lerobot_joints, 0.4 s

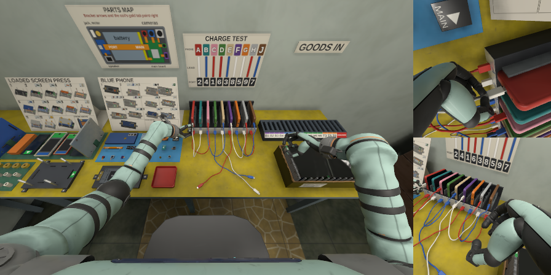R joints -1 39 17 129 93 -94 60, 378 -287 1016, 1 57 -82, 100 -3 0, 14, tips 14 21 91, 14 58 92, 5 37 62. L joints 34 14 -16 68 77 -65 151, 599 67 888, 57 -82 -3, 6 0 100, 0, tips 14 -30 90, 16 -46 91, 5 -37 62. Torso joints 318. Base. Head 0 49. Camera 98 -1 1441, 62 0 -79, 0 -100 0
{"right_j1.pos": -1.4, "right_j2.pos": 38.7, "right_j3.pos": 17.2, "right_j4.pos": 129.1, "right_j5.pos": 93.2, "right_j6.pos": -93.9, "right_j7.pos": 60.3, "right_grip.pos": 17, "right_thumb_x.pos": 14.1, "right_thumb_y.pos": 20.9, "right_thumb_z.pos": 90.6, "right_index_x.pos": 14.1, "right_index_y.pos": 58.0, "right_index_z.pos": 91.8, "right_middle_x.pos": 5.1, "right_middle_y.pos": 36.5, "right_middle_z.pos": 62.0, "left_j1.pos": 34.3, "left_j2.pos": 14.3, "left_j3.pos": -15.6, "left_j4.pos": 67.9, "left_j5.pos": 76.7, "left_j6.pos": -65.3, "left_j7.pos": 151.5, "left_grip.pos": 0, "left_thumb_x.pos": 14.3, "left_thumb_y.pos": -30.2, "left_thumb_z.pos": 89.7, "left_index_x.pos": 15.8, "left_index_y.pos": -45.8, "left_index_z.pos": 90.9, "left_middle_x.pos": 5.1, "left_middle_y.pos": -36.9, "left_middle_z.pos": 62.3, "t1.pos": 318.4, "forward.pos": 0.0, "left.pos": 0.0, "turn_left.pos": 0.0, "pan.pos": -0.2, "tilt.pos": 48.7}

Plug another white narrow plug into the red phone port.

{"right_j1.pos": -1.0, "right_j2.pos": 38.6, "right_j3.pos": 16.9, "right_j4.pos": 128.6, "right_j5.pos": 93.1, "right_j6.pos": -94.0, "right_j7.pos": 60.3, "right_grip.pos": 17, "right_thumb_x.pos": 14.2, "right_thumb_y.pos": 21.1, "right_thumb_z.pos": 90.6, "right_index_x.pos": 14.1, "right_index_y.pos": 58.0, "right_index_z.pos": 91.8, "right_middle_x.pos": 5.6, "right_middle_y.pos": 37.2, "right_middle_z.pos": 61.6, "left_j1.pos": 36.4, "left_j2.pos": 14.1, "left_j3.pos": -15.3, "left_j4.pos": 64.8, "left_j5.pos": 77.8, "left_j6.pos": -65.8, "left_j7.pos": 151.0, "left_grip.pos": 0, "left_thumb_x.pos": 15.5, "left_thumb_y.pos": -36.7, "left_thumb_z.pos": 87.4, "left_index_x.pos": 16.4, "left_index_y.pos": -41.0, "left_index_z.pos": 88.5, "left_middle_x.pos": 5.1, "left_middle_y.pos": -36.7, "left_middle_z.pos": 58.6, "t1.pos": 318.4, "forward.pos": 0.0, "left.pos": 0.0, "turn_left.pos": 0.0, "pan.pos": -0.1, "tilt.pos": 48.7}
